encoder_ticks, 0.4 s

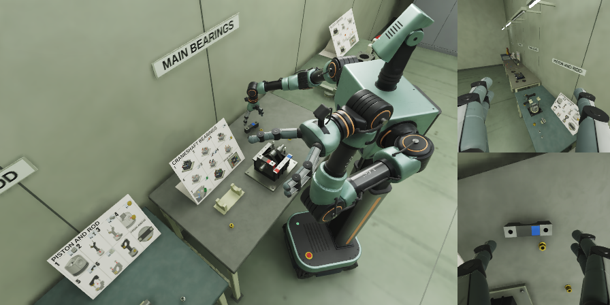R joints 2 48 62 51 -74 129, 377 -608 95, 0 0 -100, -87 -49 0, 122, tips 0 -70 146, 12 69 147, -12 69 147. L joints 77 16 118 1 -115 91, 551 348 881, 95 26 -16, 25 -97 -6, 126, tips 0 75 145, 12 -74 147, -12 -74 147. Torso joints 919. Base. Camera 661 670 1315, -5 -64 -77, -99 16 -7
2075,2595,2752,2624,1205,3521,122,0,-70,146,12,69,147,-12,69,147,2922,2226,3394,2059,740,3078,126,0,75,145,12,-74,147,-12,-74,147,919,0,0,2048

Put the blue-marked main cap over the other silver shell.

2073,2597,2755,2627,1206,3522,122,0,-70,146,12,68,147,-12,69,147,2923,2225,3396,2058,738,3077,126,0,75,145,12,-74,147,-12,-74,147,919,0,0,2048
